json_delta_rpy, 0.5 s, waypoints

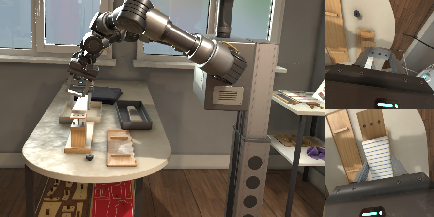R 643 -64 164, -3 34 -94, 100 8 0, 61. L 637 93 272, 33 -10 -94, 94 9 32, 57. Base. Camera 383 1603 614, -6 -97 -25, -100 5 6

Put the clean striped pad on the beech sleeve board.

{"right": {"position": {"x": -0.5, "y": -1.6, "z": -10.4}, "rotation": {"roll": -0.1, "pitch": 0.0, "yaw": 0.0}, "grip": 0.45}, "left": {"position": {"x": -0.2, "y": 0.0, "z": 0.2}, "grip": 0.43}, "base": {"forward": -0.2, "left": 0.0, "turn_left": 0.0}}
